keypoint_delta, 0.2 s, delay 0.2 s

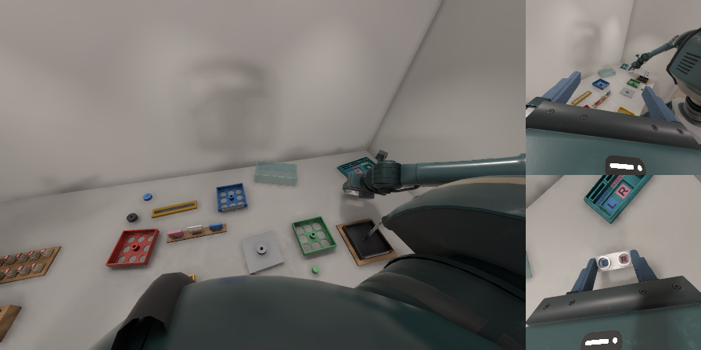R 328 487 421, 12 84 53, 98 0 -22, 59. L -422 202 40, 72 7 69, 69 7 -72, 110. Base. Head -25 45. Camera 533, 0 71 71, 100 0 0

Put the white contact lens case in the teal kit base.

R539469545469500482461500522 L500500500
